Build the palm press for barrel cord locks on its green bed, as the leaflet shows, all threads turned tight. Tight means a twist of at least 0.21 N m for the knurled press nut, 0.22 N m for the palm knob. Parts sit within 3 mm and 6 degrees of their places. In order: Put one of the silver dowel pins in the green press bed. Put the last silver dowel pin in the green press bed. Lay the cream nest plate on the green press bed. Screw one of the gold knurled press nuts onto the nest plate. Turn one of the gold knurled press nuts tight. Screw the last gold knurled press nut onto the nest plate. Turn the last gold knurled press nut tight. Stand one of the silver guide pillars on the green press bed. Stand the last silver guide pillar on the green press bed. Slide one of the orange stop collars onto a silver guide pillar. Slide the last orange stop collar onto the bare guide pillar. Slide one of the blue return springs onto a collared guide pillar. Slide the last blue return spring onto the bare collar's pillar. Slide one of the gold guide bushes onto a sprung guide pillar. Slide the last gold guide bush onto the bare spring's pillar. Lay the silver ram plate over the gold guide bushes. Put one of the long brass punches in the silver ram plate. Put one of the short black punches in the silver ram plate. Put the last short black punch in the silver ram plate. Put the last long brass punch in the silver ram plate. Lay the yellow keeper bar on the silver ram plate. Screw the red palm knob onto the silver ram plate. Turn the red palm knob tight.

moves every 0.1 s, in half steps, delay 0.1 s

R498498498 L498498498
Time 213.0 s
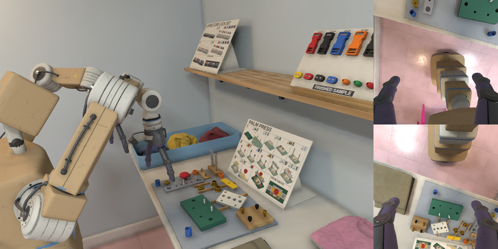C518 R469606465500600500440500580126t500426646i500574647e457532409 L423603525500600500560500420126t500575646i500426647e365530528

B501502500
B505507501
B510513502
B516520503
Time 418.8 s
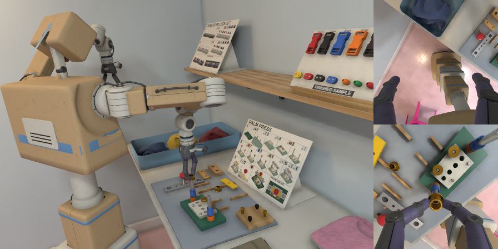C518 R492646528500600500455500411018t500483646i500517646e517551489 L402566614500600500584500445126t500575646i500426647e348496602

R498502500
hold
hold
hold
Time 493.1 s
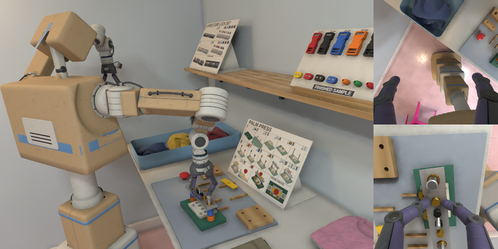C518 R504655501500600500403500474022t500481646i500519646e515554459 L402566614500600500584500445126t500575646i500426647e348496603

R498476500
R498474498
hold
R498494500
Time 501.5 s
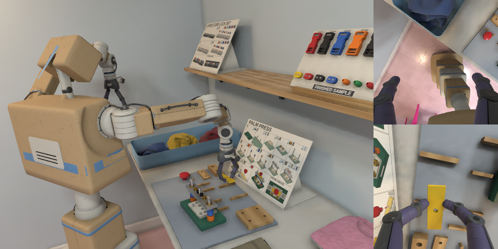C518 R533666552500600502412501453023t500480645i500519646e513570507 L402585614500600500584500445126t500575646i500426647e348515603

R439442419502502504500
R439442417502504504500
R439442417502504504500
R439444417
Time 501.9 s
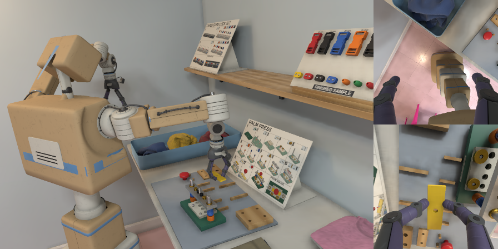C518 R521653534499600505411502455023t500480645i500519646e518563483 L401585614500600500584500445126t500575646i500426647e348515603

R439446417500502504500
R439456415502502504500
R437468415503502506500
R446488426501502506500
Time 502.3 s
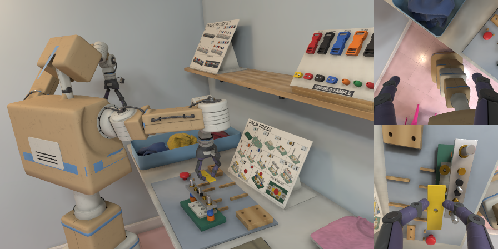C518 R508643517498600508410502457023t500480645i500519646e516563462 L401585614500600500584500445126t500575646i500426647e348515603

R457506443500502504500
R474518467500502504500
R488520485500502504500
R496512497500502502500
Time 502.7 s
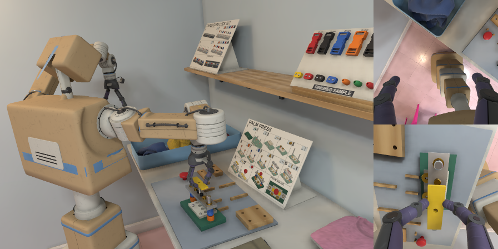C518 R502645507496599510409501458023t500480645i500519646e512567450 L401585614500600500584500445126t500575646i500426647e348515603

hold
hold
R498496498
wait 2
R498498496
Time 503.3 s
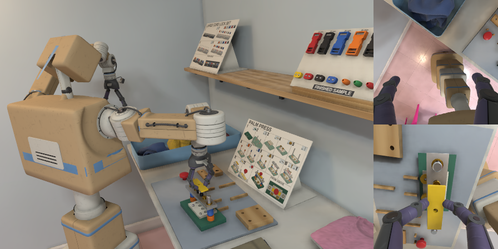C518 R501647506496599510409500459023t500480645i500519646e511568449 L402585614500600500584500445126t500575646i500426647e348515603

R497502494
R498504496
R498502498
R498502498
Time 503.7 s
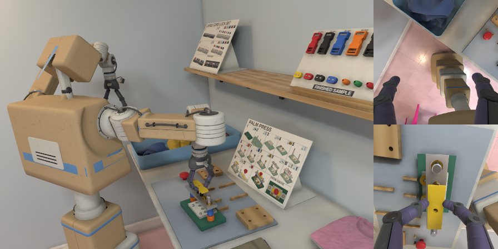C518 R502648506496599510409500459023t500480645i500519646e511568449 L402585614500600500584500445126t500575646i500426647e348515603

R498502498
R498502498
R496502499502500500500
R496504500
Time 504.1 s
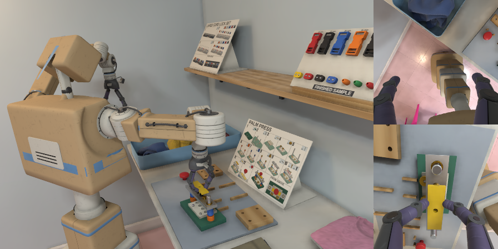C518 R502649506495599510409500459023t500480645i500519646e511568448 L402585614500600500584500445126t500575646i500426647e348515603

R498506500
R498508500
R498508498
R498508498
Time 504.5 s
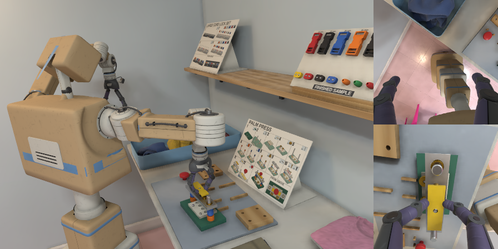C518 R502651506495599511409500458023t500480645i500520646e511569448 L401585614500600500584500445126t500575646i500426647e348515603

R498506498
R496504499
R496502499
hold
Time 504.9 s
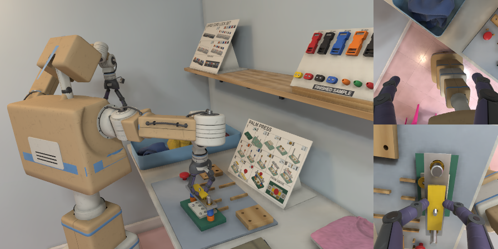C518 R502653506495599510409500459023t500480645i500520646e511569449 L402585614500600500584500445126t500575646i500426647e348515603

hold
hold
hold
hold
R500496500
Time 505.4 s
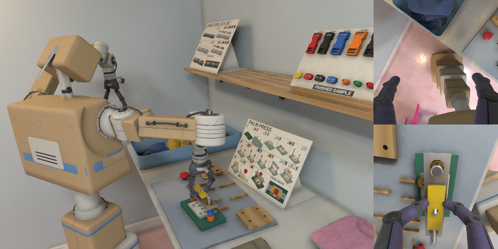C518 R501653506495599511409500459023t500480645i500520646e511569448 L402585614500600500584500445126t500575646i500426647e348515603

hold
R498496500
hold
hold
Rt500517493i500474488
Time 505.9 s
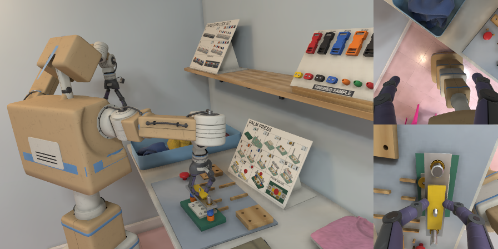C518 R502653506495599511409500459023t500480645i500520646e511569449 L402585614500600500584500445126t500575646i500426647e348515603

Rt500499500i500499500
Rt500498500i500502500
Rt500496500i500504500
Rt500495500i500506500
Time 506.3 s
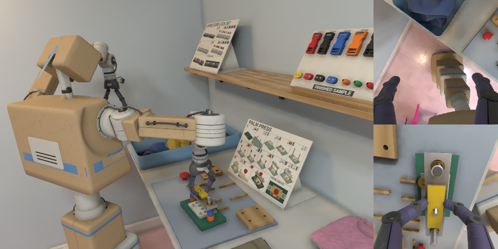C518 R502653506495599511409500459027t500478645i500521646e511569449 L402585614500600500584500445126t500575646i500426647e348515603

Rt500494500i500506500
Rt500497500i500504500
hold
R498490500t500500501
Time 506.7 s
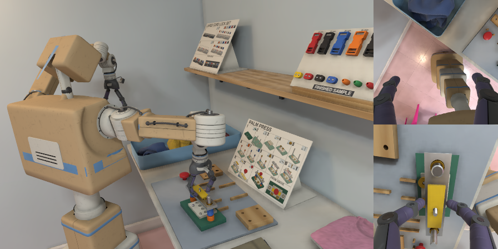C518 R502653506495599511409500458039t500472645i500527646e511569449 L401585614500600500584500445126t500575646i500426647e348515603

R498478500
R498474498
hold
R496494500
